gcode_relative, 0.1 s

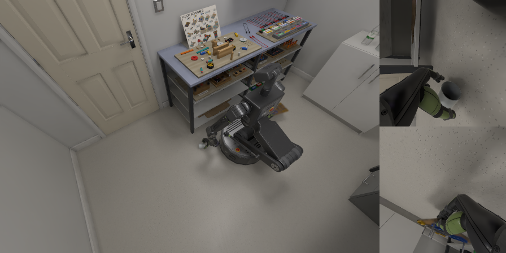R 44 -520 171, -18 -98 7, -1 -7 -100, 0, tips 16 36 125, 21 50 125, 4 51 126, -14 50 122, -27 49 109. L 243 366 51, 21 55 -81, -89 45 8, 83, tips 15 3 125, 23 -95 127, 6 -95 125, -10 -40 66, -21 -39 59. Base. Camera -412 917 1696, 49 -28 -83, -55 -84 -4

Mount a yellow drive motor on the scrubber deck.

T1 M100 (ring) 0.2 -1.0 -0.4
T2 G91 G1 X1.1 Y2.9 Z-4.1 A0.0 B0.0 C0.0 S80.6
T2 M100 (thumb) 0.0 -1.2 0.1
